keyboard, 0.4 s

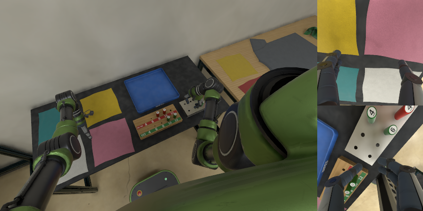R 218 822 492, 0 100 0, 90 0 -44, 36, tips 0 -27 145, 12 26 147, -12 26 147. L -444 860 347, 0 100 0, 43 0 -90, 126, tips 0 75 145, 12 -74 147, -12 -74 147. Base. Camera 945, 0 86 50, 100 0 0

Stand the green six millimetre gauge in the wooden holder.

R> d62 f11 w31
